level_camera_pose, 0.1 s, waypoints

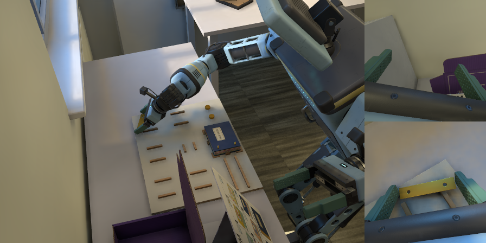R -247 1042 1188, -68 71 19, 16 -11 98, 98. L 162 608 458, -95 8 -30, -24 44 87, 110. Base. Camera 1855, -5 66 75, 100 8 0
R438760547432571519516489598098 L540652364405508470476544587110 B500500500

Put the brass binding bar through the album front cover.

R438760547432571519515489598091 L540652365405509470476544587110
